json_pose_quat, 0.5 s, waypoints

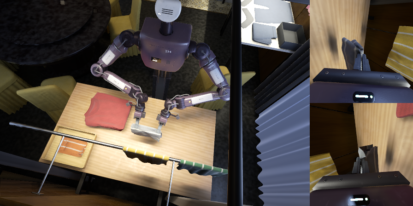R 496 -87 1057, 74 -2 -67, -67 0 -74, 4. L 497 69 1058, 73 -18 -66, 67 0 74, 3. Base. Camera 895 75 2265, -45 -5 -89, -20 98 4
{"right": {"position": [0.496, -0.087, 1.057], "rotation": [0.283, -0.643, 0.649, -0.293], "gripper": 0.004}, "left": {"position": [0.497, 0.069, 1.058], "rotation": [0.344, 0.670, 0.617, 0.230], "gripper": 0.003}, "base": [0.000, 0.000, 0.000]}

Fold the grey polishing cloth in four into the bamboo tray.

{"right": {"position": [0.496, -0.085, 1.057], "rotation": [0.283, -0.642, 0.650, -0.293], "gripper": 0.000}, "left": {"position": [0.498, 0.072, 1.058], "rotation": [0.344, 0.669, 0.617, 0.230], "gripper": 0.000}, "base": [0.001, -0.011, 0.000]}
